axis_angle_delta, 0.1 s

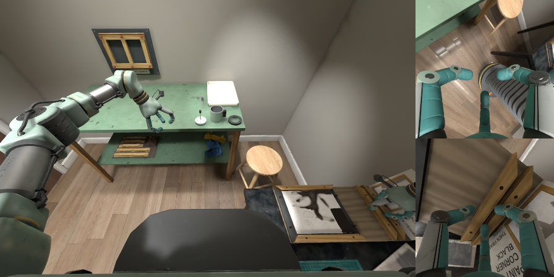R 304 -734 792, 0 0 -100, 1 -100 0, 42, tips 0 -29 146, 25 15 146, -25 14 146. L 630 195 975, -1 -42 -91, -1 -91 42, 46, tips 0 31 133, 27 -16 133, -27 -15 133. Base. Head 0 47. Camera 105 -3 1449, 68 0 -74, -1 -100 0

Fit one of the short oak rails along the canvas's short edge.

right position: 0.0 0.2 -0.3; rotation: -0.85 0.06 0.52 0.1; thumb: 0.0 0.0 0.0; index: 0.0 0.0 0.0; middle: 0.0 0.0 0.0
left position: 0.0 0.0 0.0; gripper: 4.6; thumb: 0.0 0.0 0.0; index: 0.0 0.0 0.0; middle: 0.1 0.0 0.0
base: 0.0 0.0 0.0
head: -0.1 0.0
